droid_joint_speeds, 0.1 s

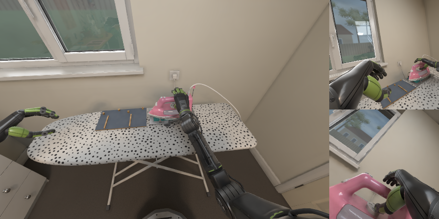R joints 21 6 -18 91 -34 -18 44, 658 -118 994, 85 9 -51, 51 5 86, 68, tips 15 6 124, 21 89 125, 4 90 125, -13 90 121, -28 92 108. L joints 115 105 -122 107 165 -35 -58, 426 373 1096, 37 -68 -63, -79 14 -60, 36, tips 15 -22 124, 21 -73 126, 4 -72 125, -13 -73 121, -28 -75 109. Torso joints 458. Base. Head -6 43. Camera 104 -6 1433, 73 -7 -68, -10 -100 0

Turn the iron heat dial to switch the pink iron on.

[0.00, -0.09, 0.02, -0.04, -0.08, 0.02, -0.01, 0.26, 0.000, 0.000, 0.000, 0.000, 0.000, 0.000, 0.000, 0.000, 0.000, 0.000, 0.000, 0.000, 0.000, 0.000, 0.000, 0.00, -0.01, -0.01, -0.01, 0.01, 0.00, 0.00, 0.63, 0.000, 0.000, 0.000, 0.000, 0.000, 0.000, 0.000, 0.000, 0.000, 0.000, 0.000, 0.000, 0.000, 0.000, 0.000, 0.000, 0.000, 0.000, 0.00, 0.00, 0.00]
